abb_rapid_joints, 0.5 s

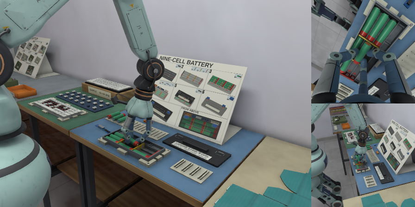R joints 16 34 118 10 34 -29, 336 -91 38, -21 12 -97, 98 8 -20, 21, tips 0 -20 147, 14 10 145, -15 10 146. Torso joints 274. Base. Camera -168 -658 442, 69 63 -34, 68 -73 2
MoveAbsJ [16.1,34.2,118.0,9.7,34.4,-28.7], vmax, fine, tool0;
g_MoveTo 20.7;
Set_thumb [0.0,-19.7,147.2];
Set_index [14.0,10.0,145.4];
Set_middle [-14.9,10.4,145.9];
Set_torso [274.3];
Set_base [0.0,0.0,0.0];

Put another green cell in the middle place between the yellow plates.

MoveAbsJ [12.2,34.6,119.5,-1.4,29.8,-14.1], vmax, fine, tool0;
g_MoveTo 5.6;
Set_thumb [0.0,-13.0,144.6];
Set_index [10.9,6.0,143.7];
Set_middle [-11.4,6.2,144.1];
Set_base [0.1,0.0,0.0];
